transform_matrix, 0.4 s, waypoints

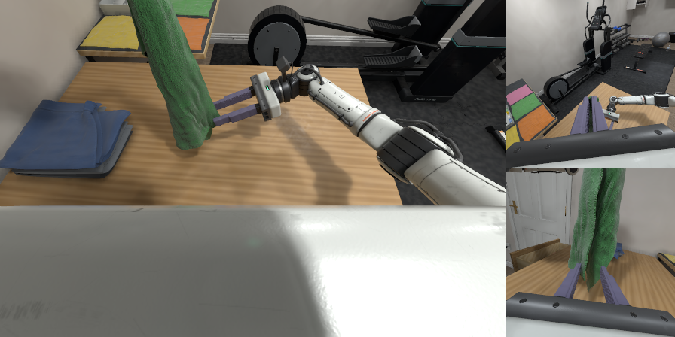R 508 100 926, -24 95 -22, 97 24 0, 46. L 493 154 1374, 59 -61 -53, -72 -69 0, 7. Base. Head 0 63. Camera 133 0 1324, 45 0 -89, 0 -100 0
right matrix: -0.053 0.970 -0.236 0.508 0.214 0.242 0.946 0.100 0.975 0.000 -0.221 0.926; gripper: 0.046
left matrix: 0.365 -0.721 0.589 0.493 -0.379 -0.693 -0.613 0.154 0.850 0.000 -0.527 1.374; gripper: 0.007
base: 0.000 0.000 0.000
head: -0.001 1.099

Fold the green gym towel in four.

right matrix: -0.053 0.971 -0.234 0.504 0.215 0.240 0.947 0.109 0.975 0.000 -0.221 0.924
left matrix: 0.365 -0.722 0.589 0.493 -0.379 -0.692 -0.614 0.154 0.850 0.000 -0.526 1.375; gripper: 0.006
head: -0.001 1.098
